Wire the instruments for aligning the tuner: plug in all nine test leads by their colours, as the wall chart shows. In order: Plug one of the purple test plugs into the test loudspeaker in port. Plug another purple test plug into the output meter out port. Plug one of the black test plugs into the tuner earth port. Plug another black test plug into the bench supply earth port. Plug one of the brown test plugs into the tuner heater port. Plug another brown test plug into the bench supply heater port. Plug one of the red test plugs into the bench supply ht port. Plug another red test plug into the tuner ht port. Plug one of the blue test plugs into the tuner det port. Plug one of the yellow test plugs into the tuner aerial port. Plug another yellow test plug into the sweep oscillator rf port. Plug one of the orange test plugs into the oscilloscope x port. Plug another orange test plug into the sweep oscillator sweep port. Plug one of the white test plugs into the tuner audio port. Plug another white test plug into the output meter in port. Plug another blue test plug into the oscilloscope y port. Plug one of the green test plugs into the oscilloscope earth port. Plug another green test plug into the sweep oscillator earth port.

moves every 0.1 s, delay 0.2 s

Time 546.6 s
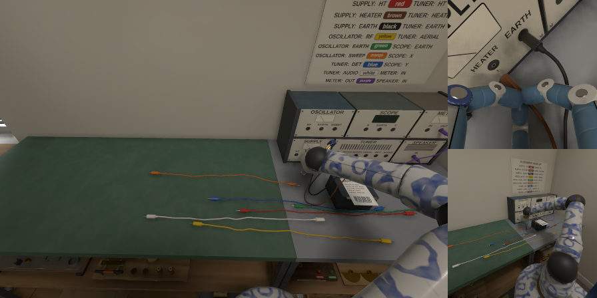C539 R597646402533569564527558423000t500492631i508502634m492502634e604573291 E501539

R501499506
R501500508
R500500508
R499499508
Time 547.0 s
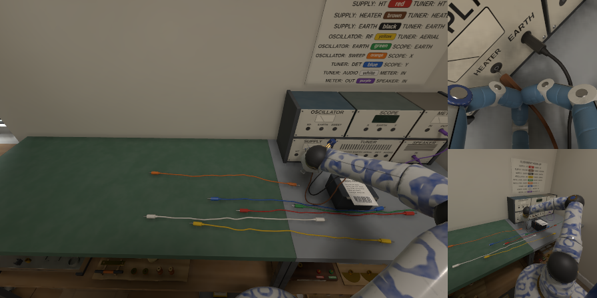C539 R597646404533569564526559423000t500492631i508502634m492502634e604574293 E501539

R500500510t500510494i480491483m520491483
R500500510t500511492i478490480m522490480
R500500512t500512491i477488478m523489478
R500501512i476487478m524488478
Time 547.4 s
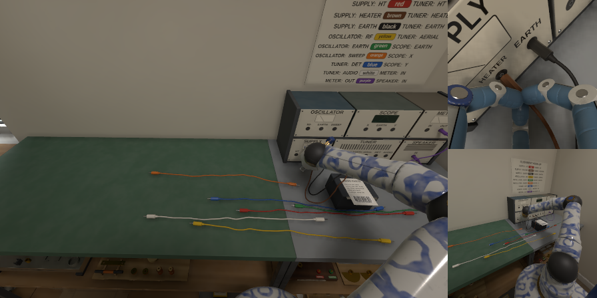C539 R597646407533569564526558423000t500493630i508503634m492503634e603575296 E501539

R500501508
R500502506
R500502502
R500502500
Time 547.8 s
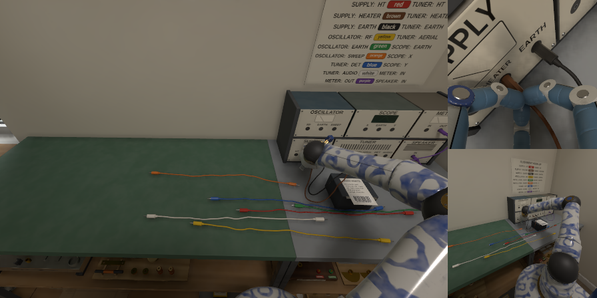C539 R597645408533569564526558423000t500494630i508504634m491504634e603575297 E501539

hold
Ri476487477m524488477
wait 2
R500500500
hold
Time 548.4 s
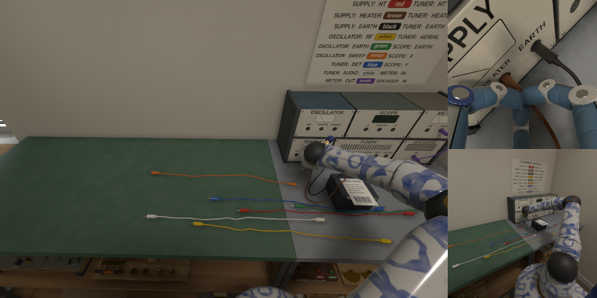C539 R597646408533569564526559423000t500494630i508503634m492503634e603575296 E501539

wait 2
Rt500511491i477488478m523489478
R500501501t500504496i486493487m514494487
Rt500495500i500501495m501502495
Rt500490502i507505498m494506498
Ri508507499m493507499
Rt500492503m493506501
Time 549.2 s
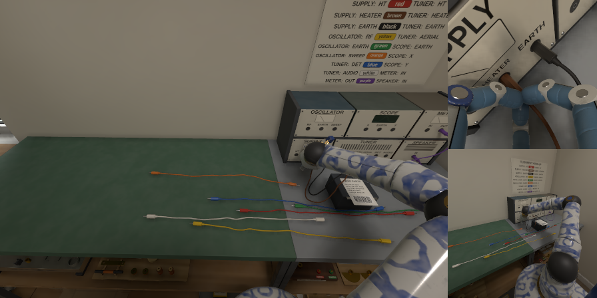C539 R597646408533569564526559423002t500491629i509503632m491503632e603575295 E501539

Rt500495502i503503501m497502501
Rt500499501i500500501
hold
Rt500501500
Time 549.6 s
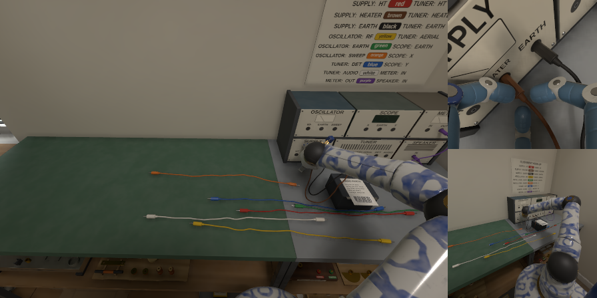C539 R597646408533569564526559423020t500482633i515509633m485509633e603575296 E501539

R500495498
R500484493499498500500
R501470488498494501500
R501454487496487503500e505486469
R497448486494480504500e512495468
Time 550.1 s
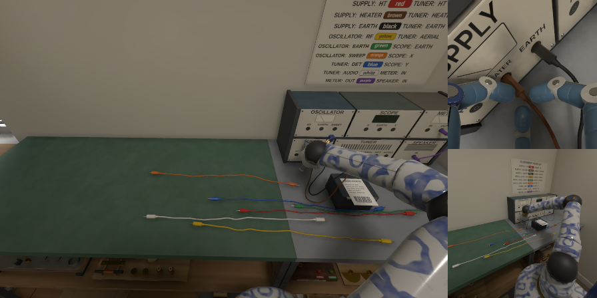C539 R597641405531570564528558423019t500483633i515509633m485509633e603571290 E501539

R488453481493476505500e515504471
R476466474493476505500e516509476
R464483468494477505500
R456498465494478505500
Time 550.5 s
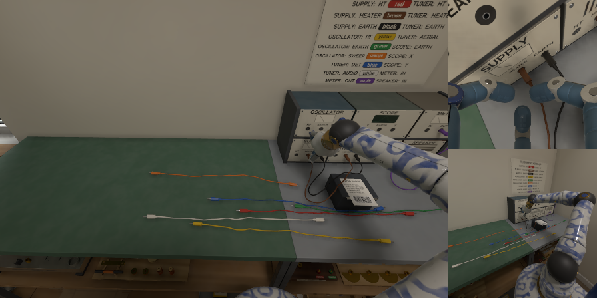C539 R593621398508577564546554430018t500483633i515508633m485509633e608570278 E501539

R452506464494479504500
R451507464494480504500
R451508464493480504500
R452508464493480504500
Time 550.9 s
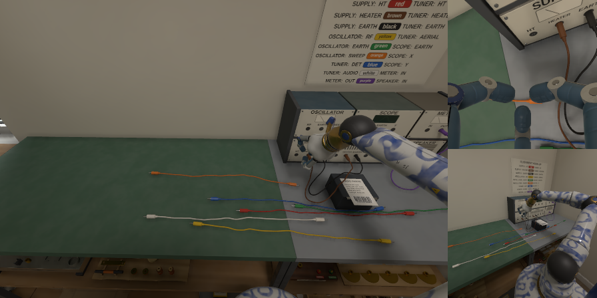C539 R573621383485581557564552443018t500483633i515508633m485509633e612574271 E501539

R451508464494480505500
R451508464494480505500
R451509464493480504500
R454514466493480504500
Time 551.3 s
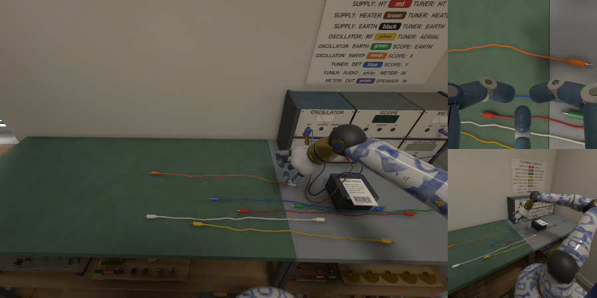C539 R551624367466584543575551459018t500483633i515508633m485509633e615579272 E501539

R459523470493479505500
R468534477493478505500
R481543487493479504500
R491545494494483504500
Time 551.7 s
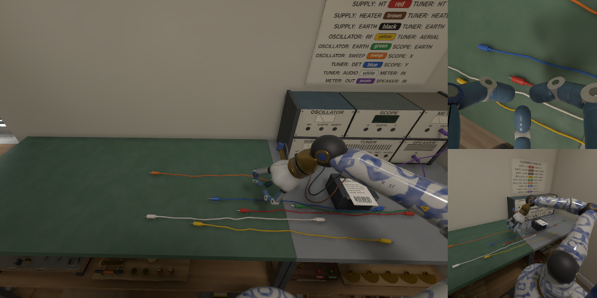C539 R532632353452585523582553478018t500483633i515508633m485509633e618588280 E501539

R497538498496487503500
R499525500498492502500
R500512500499496500500
hold
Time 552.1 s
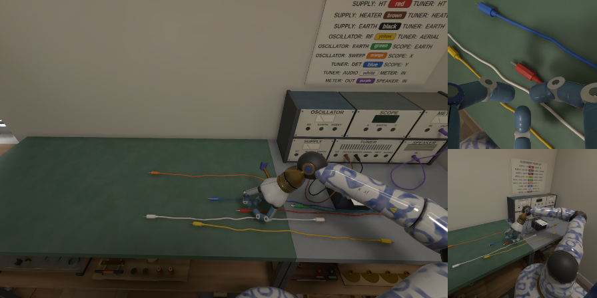C539 R528649350444583504583556494018t500483633i515508633m485509633e619601289 E501539

hold
hold
hold
R496503504500499500500
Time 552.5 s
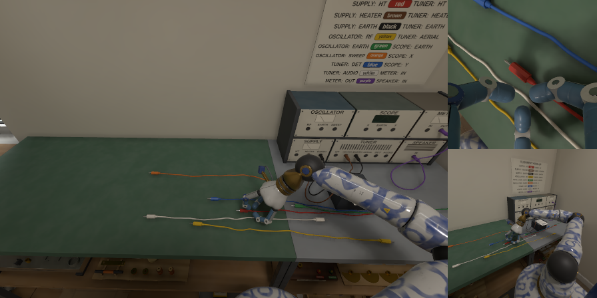C539 R528651349444583502583556495018t500483633i515508633m485509633e619601289 E501539

R493507508500497500500
R493509508500497500500
R494509505501498500500
R497509503
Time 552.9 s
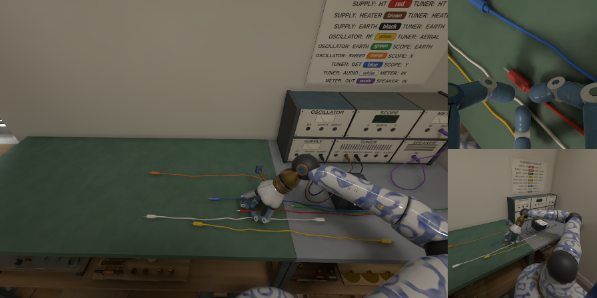C539 R526653352444583500583556498018t500483633i515508633m485509633e618603293 E501539

R499508501
R499505500500500500500
Rt500503500i497499500m502500501
Rt500505500i495499500m504499501
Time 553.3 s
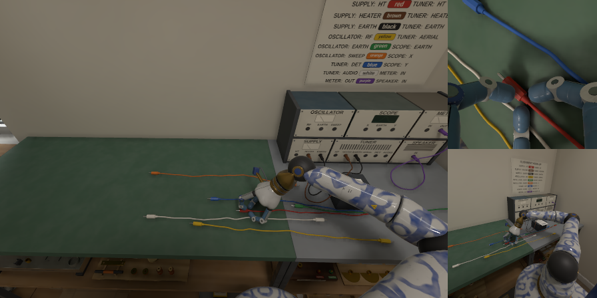C539 R525656353444583501583556499018t500483633i515507633m485507632e617604295 E501539

Rt500500499
R499504501500500501500t500499500i495498500m504499501
Rt500499500i495498500m505499500
Ri495498500m505499500
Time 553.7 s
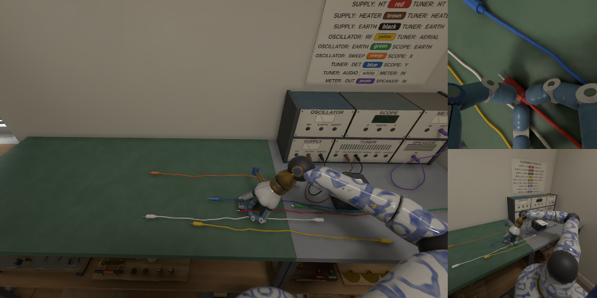C539 R525656353444583500583556499012t500484632i510505632m487505632e617604295 E501539

Ri500501500m505500500
Ri499500499m501502500
Rt500503499i496499497m504500498
Rt500504498i494498496m506499496
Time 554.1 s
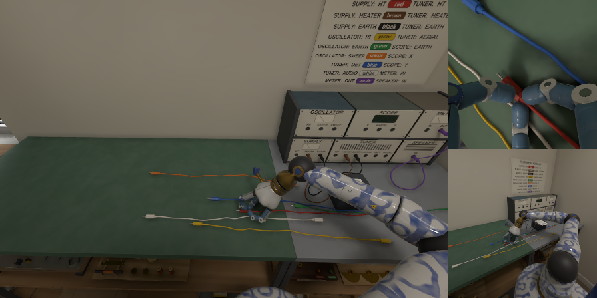C539 R525656353444583500583556499010t500483632i509504633m489504633e617604295 E501539

Rm506499497
hold
Ri494498497
hold
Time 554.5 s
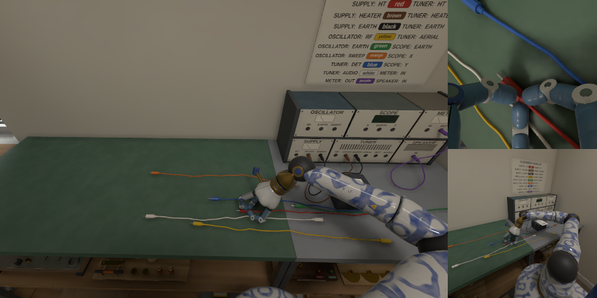C539 R525656353444583500583556499008t500485631i509504632m490503632e617604295 E501539

hold
hold
R497488500500502500500
R492474501500504500500
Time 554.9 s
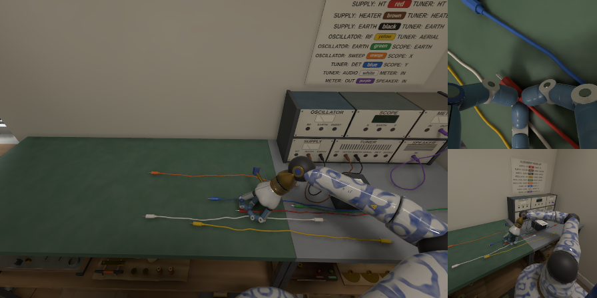C539 R525656353444583500583556499007t500486630i508503632m489503632e617604294 E501539

R474470503501505500500t500501500i494498497m506499497
R456476505501507501500t500502500i493497496m507498496
R444487506500507501500i492497495m508498495
R439495507500507501500t500503499i491497494m509497495e466478534
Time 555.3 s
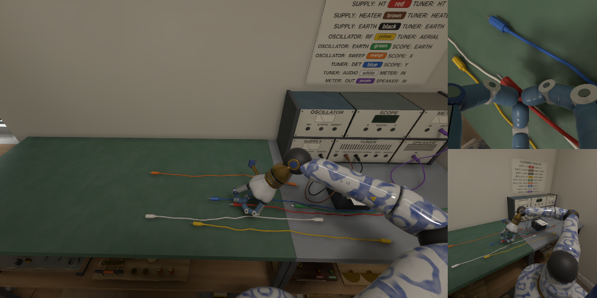C539 R515645354444583505583556492005t500487630i508503633m490503632e612595299 E501539

R437498508501507501500t500504498i490496493m510497494e460479535
R437499507501507501500m510496493
R438499507501507501500t500504499i489495492m511496493
R438499508502507501500t500503499i488496491m512496492
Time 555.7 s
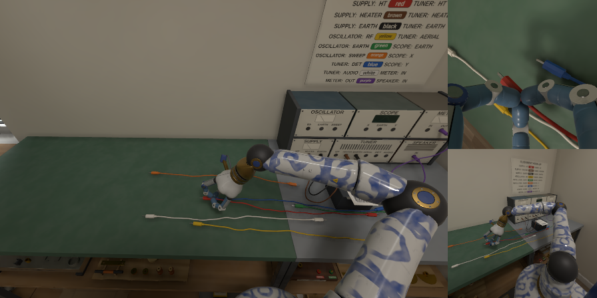C539 R488644358445583511581556484002t500490629i508502633m491502632e594585314 E501539

R438499507502507501500t500504499i487495491
R437499507501507501500t500504498i486495490m514495490
R437499508501507501500t500505498i485494489
R438499508502507501500t500505497i484494488m515494489
